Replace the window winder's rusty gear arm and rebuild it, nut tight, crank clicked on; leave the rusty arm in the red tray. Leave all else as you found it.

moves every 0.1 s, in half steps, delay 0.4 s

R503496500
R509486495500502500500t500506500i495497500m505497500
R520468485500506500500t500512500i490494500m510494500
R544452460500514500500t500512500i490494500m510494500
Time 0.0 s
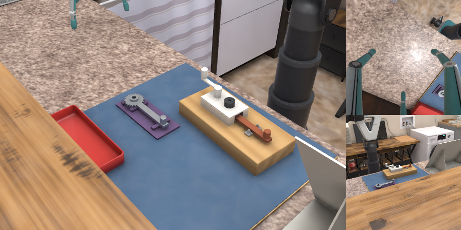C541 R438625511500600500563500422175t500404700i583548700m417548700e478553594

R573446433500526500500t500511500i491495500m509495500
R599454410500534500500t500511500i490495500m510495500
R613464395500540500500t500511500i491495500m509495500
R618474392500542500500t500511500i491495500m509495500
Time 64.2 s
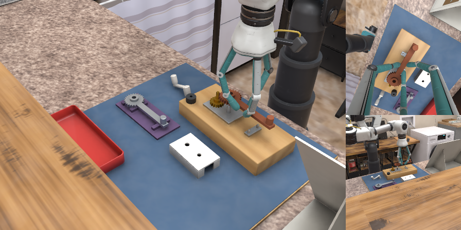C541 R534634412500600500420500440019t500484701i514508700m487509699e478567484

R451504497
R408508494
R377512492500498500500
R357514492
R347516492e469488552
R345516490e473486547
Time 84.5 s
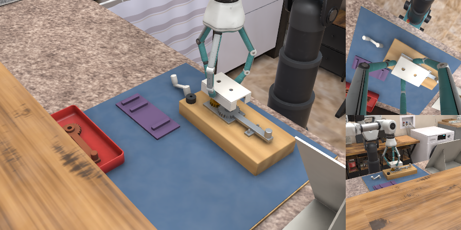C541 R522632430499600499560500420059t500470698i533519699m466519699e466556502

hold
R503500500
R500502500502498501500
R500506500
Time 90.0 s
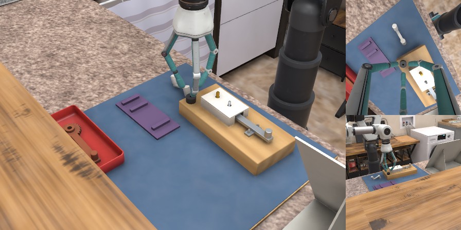C541 R506637435500600500592500461031t500478699i519511699m481511699e462555514

R503500500t500499500
R503510500
R503522500
R504536498
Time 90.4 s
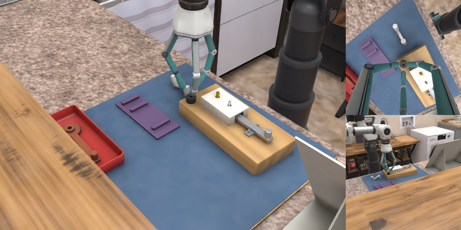C541 R506637435500600500592500461031t500477700i519511699m481511699e462555514

R504542498
R504532501
R503516500500500500500
hold
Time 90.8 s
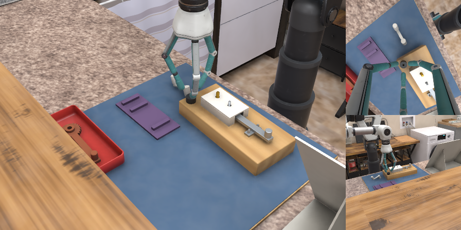C541 R506639435500600500592500460033t500477699i520511700m480512699e463557514

hold
hold
Rt500505500i495498500m504497500
hold
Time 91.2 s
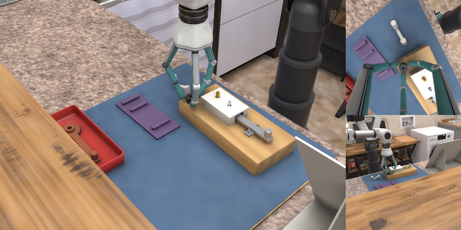C541 R506645435500600500592500461033t500477699i520511700m480512699e463560514

Rt500505500i495498500m504498500
Rt500505500i496497500m504498500
Rt500505500i495497500m504498500
Rt500501499i498498499m502499499
Rt500506497i491495496m508495497
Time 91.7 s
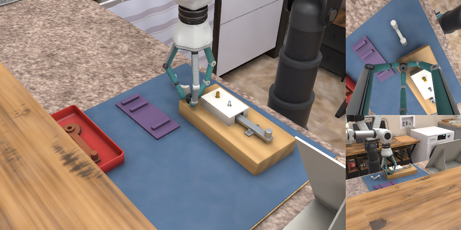C541 R506645434500600500592500461023t500483700i515509700m484509699e463560514

Rt500512495i485491493m514492494
Rt500514495i482490493m517490493
Ri484489493
Rt500513496
hold
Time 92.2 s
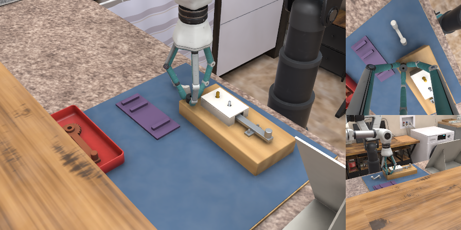C541 R506644434500600500592500461019t500484699i513509699m486508699e463560514

hold
R503490500
R506480499500496500500
R512454494500478500500
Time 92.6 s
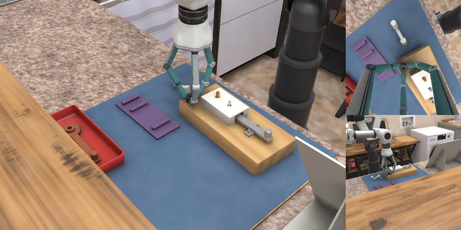C541 R506645434500600500592500461018t500485698i513509699m486508699e463560514

R521436489500456500500
R533434480500422500500
R544448476502398501500
R551468471502380501500e511468453
R553482471502374501500
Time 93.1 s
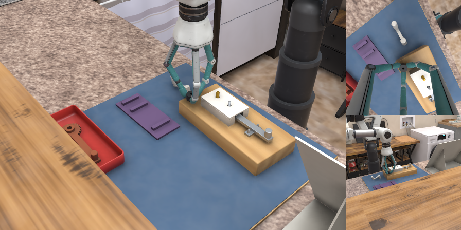C541 R507640434500600500594500466018t500485698i513509699m486508699e463556513

R553492471500372500500
R553498471501374498500
R553504471501374498500
R551508471500378500500
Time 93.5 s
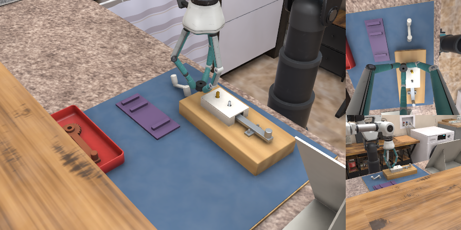C541 R514632430500600500597500524018t500485698i513509699m486508699e465551505

R544510476498396499500
R535508481498420499500i485488493m516489493
R521504489498452499500e507498488
R511502496e503492492
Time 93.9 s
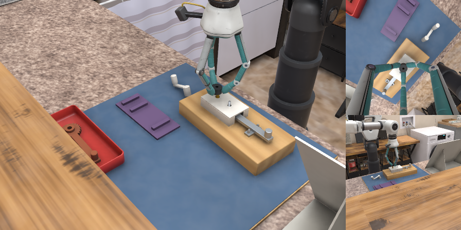C541 R522632425500600501556499583018t500485698i513509699m486508699e468550496

Re500496500
hold
R503496500500500500500
hold
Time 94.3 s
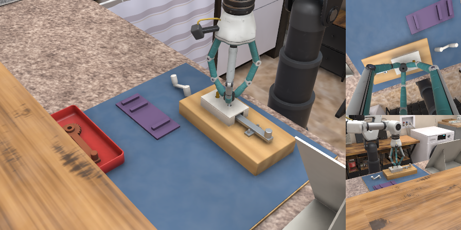C541 R527634422500600500515500599018t500484699i513508699m486508699e470549492

hold
R503500500
R502504501
R503506502
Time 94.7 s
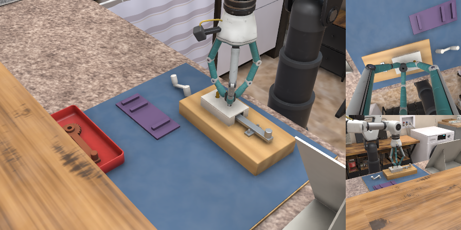C541 R527634422500600500514500599018t500484699i513508699m486508699e470549492

R504510501
R503510500
R503510500
R503510500
R503508500
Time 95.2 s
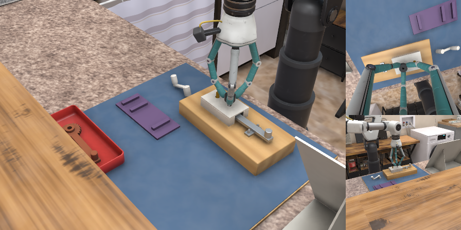C541 R527635422500600500514500599018t500484699i513508699m486508699e470550492

Rt500513496m515489494
hold
hold
R503500500500534503500
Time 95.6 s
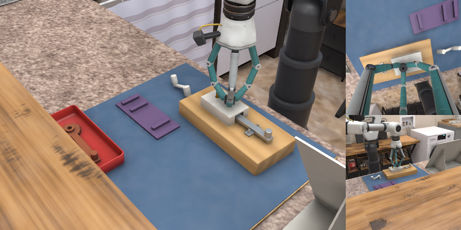C541 R527637422500600500514500599018t500484699i513508699m486508699e470551492

R503500500500572503500
R503500500499612502500
R503500500500632500500
R503500500500644500500e498522509
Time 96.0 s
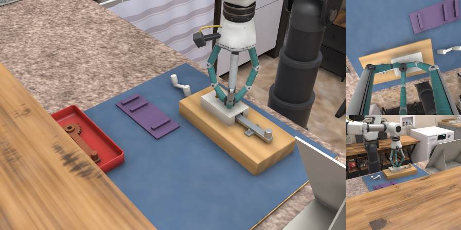C541 R527637422500600500514500599018t500484699i513508699m486508699e470551492

R503500500500648500500
R503500500499648502500
R503500500499648502500m514488494
R503500500500648500500e501524506
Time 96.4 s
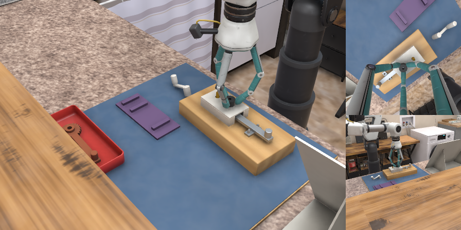C541 R528637422500600500569500572018t500484699i513507699m486508699e470555493

R503498500500648500500
R503500500500648500500
R503500500500648500500
R503500500500648500500
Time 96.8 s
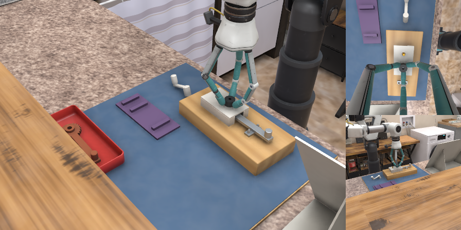C541 R528637422500600500600500495018t500484699i513508699m486508699e471559493

R503500500500648500500e503526505
R503498500499648502500
R503500500499648502500
R503500500499650502500
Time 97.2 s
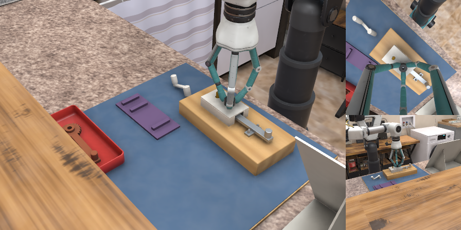C541 R528637422500600500561500421018t500484699i513508699m486508699e471564494

R502500501500650500500
R503500500500648500500e506530505
R503500500500648500500
R503498500499648502500
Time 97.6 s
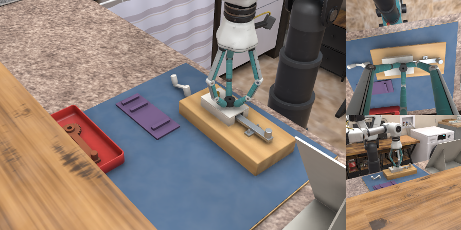C541 R528637422499600500480500402018t500484699i513508699m486508699e472569495

R503498500499646502500
R503500500499636502500
R503500500500620500500
R503498500500580500500i485489494m514487494
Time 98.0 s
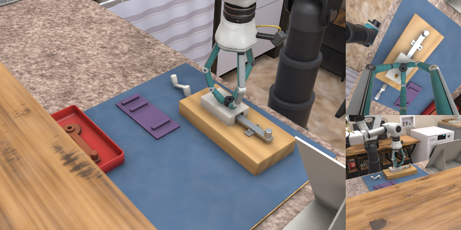C541 R527638422500600500413500451018t500484699i513507699m486508699e474574495

R503500500500542500500
hold
hold
hold
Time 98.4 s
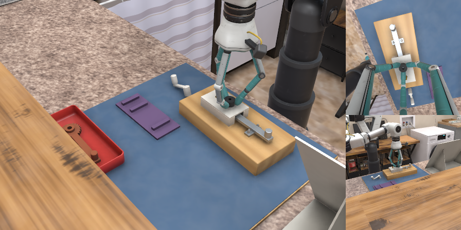C541 R527638422500600500403500525018t500484699i513508699m486508699e476580496

R503498500500498500500t500510497i489492496m511490496
R503498500500490500500t500503499i496497499m504497499
R503498500500462500500t500499500i501500500m499500500e492482501
R504500501500426500500t500499500i501500500m499501500
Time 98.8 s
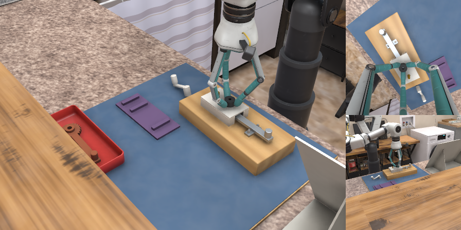C541 R527638422500600500407500536018t500484699i513507699m486507699e476581496

R504500501500392500500t500498500i502500500m499501500
R504498501500370500500t500498500i502500500m498501500
R503498500500358500500t500498500m498501500
R503496500500354500500t500499500
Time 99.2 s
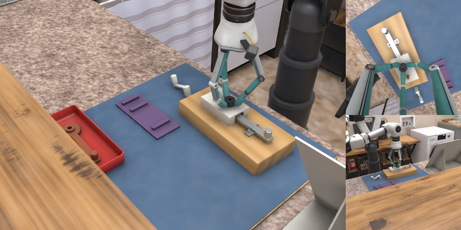C541 R527637422500600500402500519022t500482699i514509699m484508699e475579496

R503498500502352501500i502501500m499501500e489458494
R503498500502352501500
R503498500500352500500t500499500
R503498500501352498500i501501500m499501500
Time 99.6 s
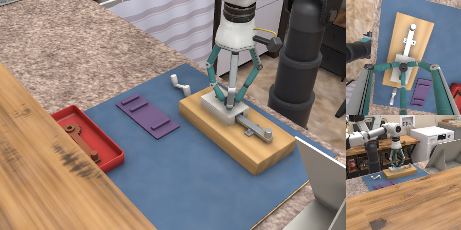C541 R527638422500600500417500444026t500480699i516509699m483509699e473573495

R503498500501352498500
R503498500503352500500t500499500
R504498498500354500500
R503498500500354500500e494466498
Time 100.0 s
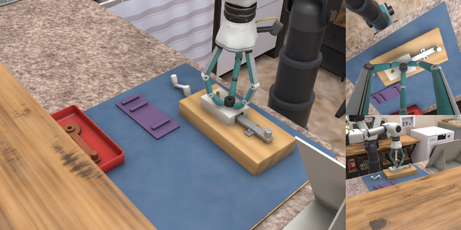C541 R527638422499600500488500401029t500479699i518510699m482510699e472567495

R503498500500354500500
R503496500500352500500
R503498500502352501500
R503498500502352501500
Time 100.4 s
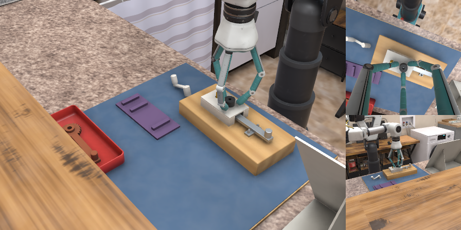C541 R527638422500600500567500426031t500478699i519511699m481511699e471563494

R503498500502352501500
R503498500501352498500
R504498501501352498500
R503498500501354498500e496476502
